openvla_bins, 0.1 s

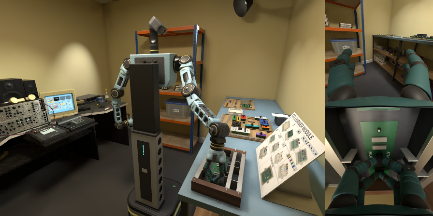R 233 318 748, -9 99 7, 87 11 -47, 8, tips 18 -10 130, 19 13 131, -19 5 130, -19 -5 130. L -211 107 1606, 85 -25 46, 51 20 -84, 112, tips 19 66 131, 19 -66 131, -19 -66 131, -19 66 131. Base. Camera 1401, -2 -96 -28

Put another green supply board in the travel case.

128 127 128 128 128 128 23 128 126 127 128 130 128 128 129 128 128 126 128 128 128 128 128 128 128 255 128 128 128 128 128 128 128 128 128 128 128 128 128 128 128
